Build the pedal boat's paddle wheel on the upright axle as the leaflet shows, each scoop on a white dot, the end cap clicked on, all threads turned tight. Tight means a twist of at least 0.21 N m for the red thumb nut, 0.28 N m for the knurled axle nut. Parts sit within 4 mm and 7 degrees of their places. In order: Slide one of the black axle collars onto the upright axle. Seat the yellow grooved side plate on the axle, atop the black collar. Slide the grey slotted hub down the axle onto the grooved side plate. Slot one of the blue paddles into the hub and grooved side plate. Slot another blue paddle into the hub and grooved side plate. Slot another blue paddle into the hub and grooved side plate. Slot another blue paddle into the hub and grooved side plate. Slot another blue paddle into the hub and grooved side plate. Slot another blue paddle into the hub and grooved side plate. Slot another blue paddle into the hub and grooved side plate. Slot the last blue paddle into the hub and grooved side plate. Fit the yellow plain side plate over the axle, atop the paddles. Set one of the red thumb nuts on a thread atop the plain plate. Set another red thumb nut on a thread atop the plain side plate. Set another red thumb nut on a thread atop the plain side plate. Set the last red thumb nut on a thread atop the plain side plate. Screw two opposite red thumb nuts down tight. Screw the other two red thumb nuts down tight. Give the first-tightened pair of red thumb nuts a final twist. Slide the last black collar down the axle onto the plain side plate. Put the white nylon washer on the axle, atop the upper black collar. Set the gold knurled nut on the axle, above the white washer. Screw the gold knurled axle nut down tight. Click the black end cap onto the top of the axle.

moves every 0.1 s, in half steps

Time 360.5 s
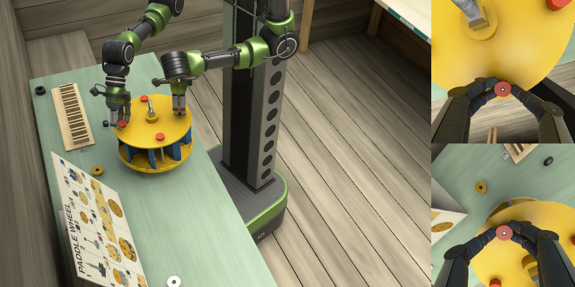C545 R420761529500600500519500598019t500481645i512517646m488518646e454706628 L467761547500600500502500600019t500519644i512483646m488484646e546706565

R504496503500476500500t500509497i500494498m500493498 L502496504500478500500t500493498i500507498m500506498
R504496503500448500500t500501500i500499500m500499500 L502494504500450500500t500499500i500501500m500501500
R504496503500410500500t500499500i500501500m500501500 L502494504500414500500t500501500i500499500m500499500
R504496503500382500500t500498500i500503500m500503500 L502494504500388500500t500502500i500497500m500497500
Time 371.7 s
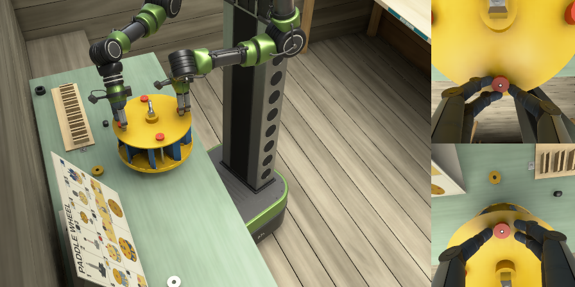C545 R420760530499600501455499589032t500475645i512525646m488525646e451705624 L468761548501600501475500597016t500516644i512474647m488493643e550705567

R499498498499360498500t500499500i500500501m500500501 Lt500504500i500497500m500495500
R498500501499360498500i500502501m500503501 Lt500512501i500491500m500481502
R498500501501368497500t500496502i500499501m500499501 Lt500512501i500491499m500476503
R498500501501406497500t500498501i500488500m500488500 Li500496500m500471504
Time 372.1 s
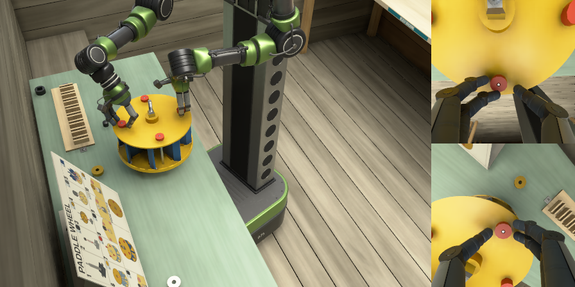C545 R420761530499600500405499532032t500474645i512523647m488523647e444702613 L468760549501600501475499597034t500527644i512467647m488487642e550705567

R500500500501448497500m500488500 Lt500505501i500502500m500468504
Rt500504499i500499499m500499499 Lm500469504
Rt500512497i500496498m500498498 Lm500494501
Rt500520493i500491495m500492495 L504498503m500508501
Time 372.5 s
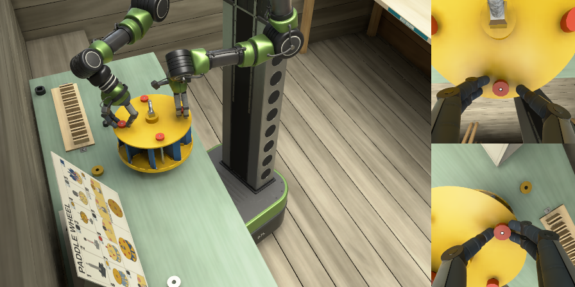C545 R419761529500600500402500518022t500477645i512517646m488516646e442700609 L466760547500600500476500597050t500531645i512469647m488458646e549705567

Rt500520492i500487495m500488495 Lm500512500
Rt500520492i500486495m500486495
R499496503500506500500t500516494i500488496m500488496
R499498503500538500500t500516494i500487495m500487495
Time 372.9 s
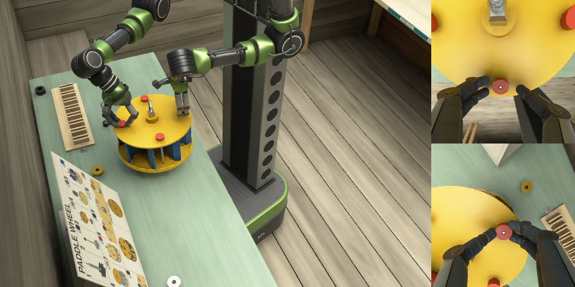C545 R420761530500600500402500519018t500481644i512516645m488516645e442700609 L467760548500600500476500597044t500531645i512470647m488469646e550705567

R499498503500572500500t500515494i500488495
R499498503498600501500t500513495i500490496m500489496
R501498502498606501500t500516494i500489496m500487495
R501498502497580499500t500519492i500487495m500485494
